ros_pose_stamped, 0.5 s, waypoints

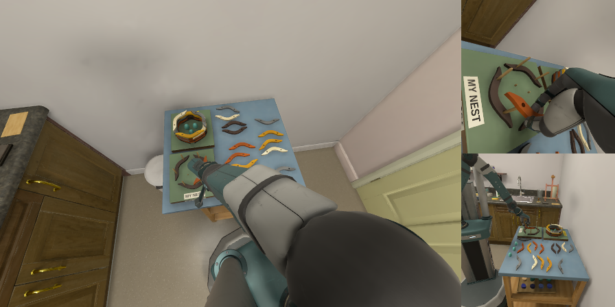R -15 489 99, 15 5 -99, -33 94 0, 3, tips 15 34 124, 16 60 126, 7 44 70. Base. Head 62 63. Camera -30 229 740, 21 40 -89, 88 -47 0
pose: {position: {x: -0.0153, y: 0.4889, z: 0.0992}, orientation: {x: -0.169, y: 0.983, z: 0.012, w: 0.076}}
gripper: {position: 0.0031}
thumb: {thumb_x: 0.0149, thumb_y: 0.0336, thumb_z: 0.1243}
index: {index_x: 0.0160, index_y: 0.0597, index_z: 0.1259}
middle: {middle_x: 0.0066, middle_y: 0.0437, middle_z: 0.0695}
base: {forward: 0.0000, left: 0.0000, turn_left: 0.000}
head: {pan: 1.083, tilt: 1.100}

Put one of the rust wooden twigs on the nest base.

pose: {position: {x: -0.0154, y: 0.4880, z: 0.0942}, orientation: {x: -0.170, y: 0.983, z: 0.012, w: 0.075}}
gripper: {position: 0.0000}
thumb: {thumb_x: 0.0159, thumb_y: 0.0371, thumb_z: 0.1238}
index: {index_x: 0.0165, index_y: 0.0560, index_z: 0.1249}
middle: {middle_x: 0.0066, middle_y: 0.0436, middle_z: 0.0693}
